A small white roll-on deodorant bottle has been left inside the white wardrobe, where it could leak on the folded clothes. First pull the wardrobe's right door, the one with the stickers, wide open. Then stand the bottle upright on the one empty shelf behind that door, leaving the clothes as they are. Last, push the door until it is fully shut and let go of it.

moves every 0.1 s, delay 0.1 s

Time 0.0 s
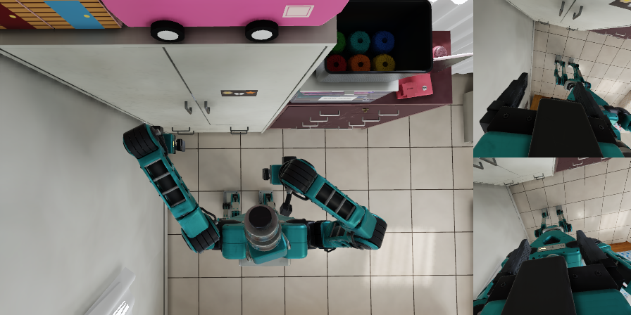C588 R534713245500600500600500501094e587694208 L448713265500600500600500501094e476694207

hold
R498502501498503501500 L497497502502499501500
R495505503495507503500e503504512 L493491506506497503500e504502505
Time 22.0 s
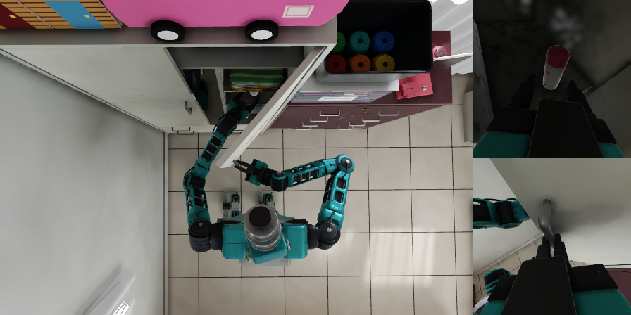C588 R501811253428562531540500592012e609801250 L516825331552541575582500443066e452827231

L489498483
L495499493
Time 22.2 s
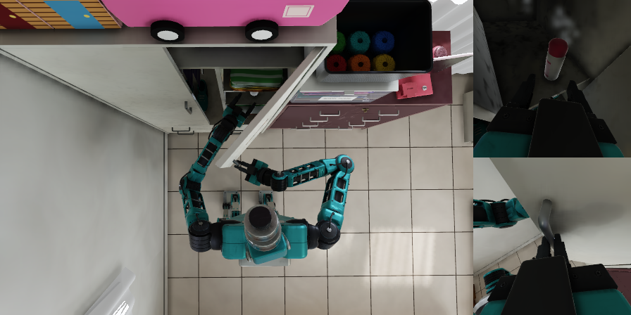C588 R501811253428562531540500592012e609801250 L512824325552541575582500443066e447829226

hold
hold
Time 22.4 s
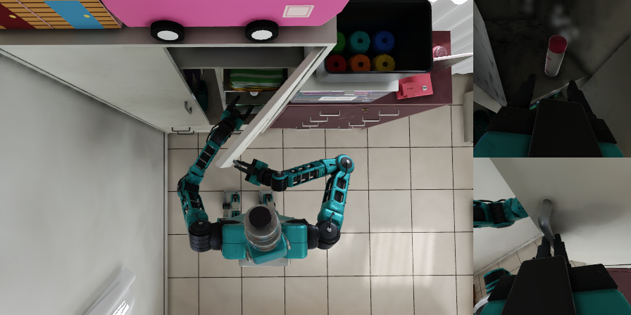C588 R501811253428562531540500592012e609801250 L511824323552541575582500443066e446829225

L500500500
L499500499
L495500492
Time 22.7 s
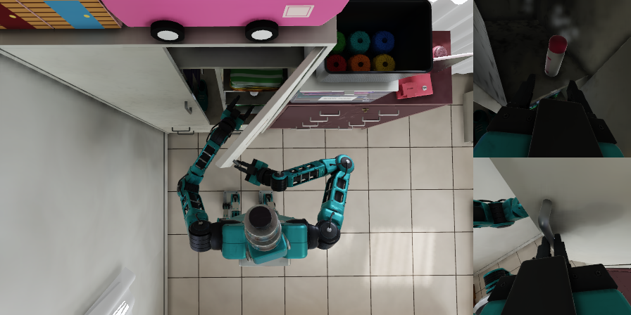C588 R501811253428562531540500592012e609801250 L511824323552541575582500443066e446829225

L490500483
L481501474499501501500
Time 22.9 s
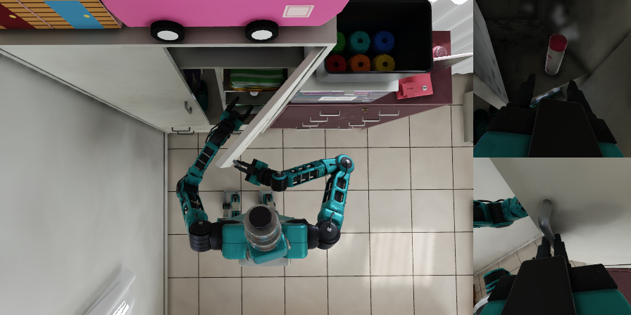C588 R501811253428562531540500592012e609801250 L510824321552541575582500443066e445830223

L471501468498501501500
L464501466
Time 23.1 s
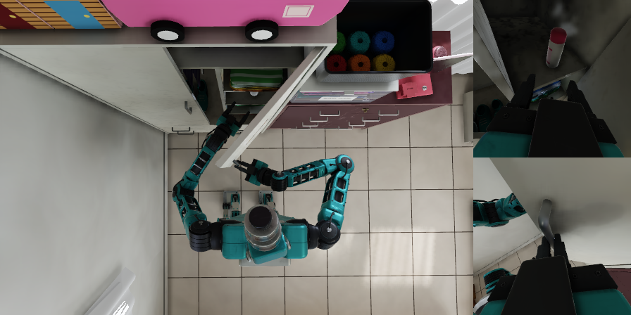C588 R501811253428562531539500592012e609801250 L505824314552543574582500443066e440830219

L461501467499501501500
L458502469498502501500
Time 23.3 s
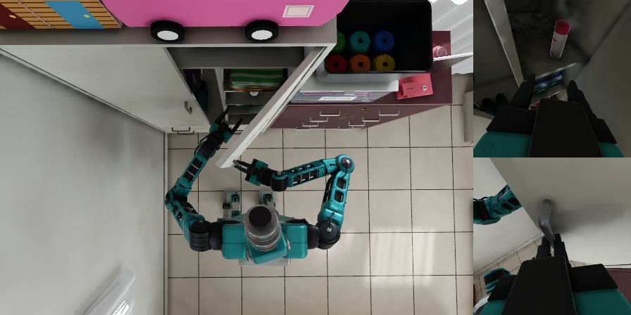C588 R501811253428561531539500592012e609801250 L496824307552543574582500442066e432829212

L456502471498502501528
L455501472498502501500e459471461
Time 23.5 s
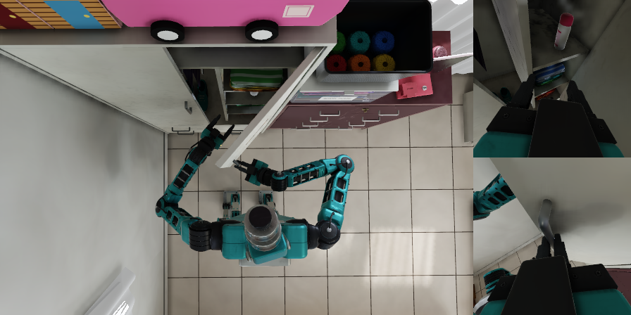C588 R501811253428561531539500592012e609801250 L487825300552545572581500441066e423826204

L454501473498502501500
L454502475498502501500
